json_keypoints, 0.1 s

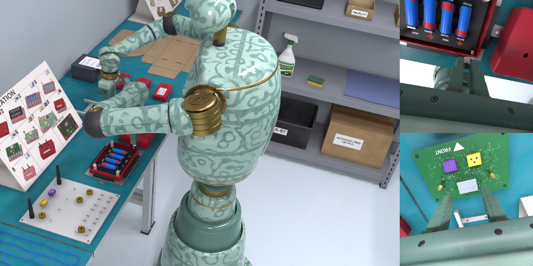R 500 -260 64, 1 0 -100, 13 99 0, 48. L 324 -25 80, 0 1 -100, -12 -99 -1, 11. Base. Camera -62 1336 1226, 8 -79 -61, -98 -18 10
{"right": {"points": [498.4, -259.7, 184.4, 495.3, -293.5, 64.4, 503.8, -226.1, 64.4]}, "left": {"points": [323.7, -25.7, 200.5, 322.2, -40.2, 80.4, 325.8, -9.8, 80.6]}, "base": [0.0, 0.0, 0.000]}

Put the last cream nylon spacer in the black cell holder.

{"right": {"points": [498.5, -259.3, 184.4, 495.4, -293.2, 64.4, 503.9, -225.7, 64.4]}, "left": {"points": [320.7, -34.2, 193.0, 319.9, -44.2, 73.1, 322.2, -24.4, 73.0]}, "base": [0.1, -0.2, 0.000]}
